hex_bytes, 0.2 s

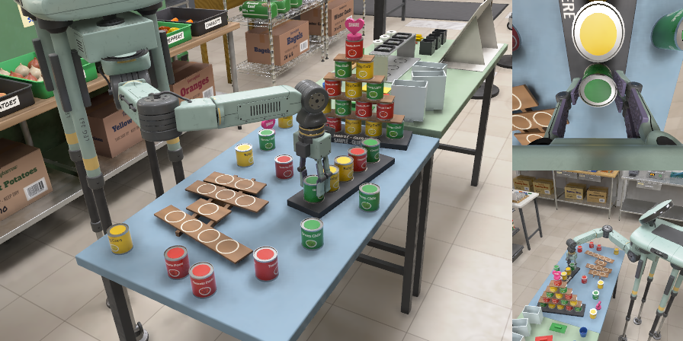R 96 704 1180, 0 100 0, 72 0 -69, 52. Base. Camera 769, -4 48 87, 100 8 0

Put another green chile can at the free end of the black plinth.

8017FF8078097F5800659800800800
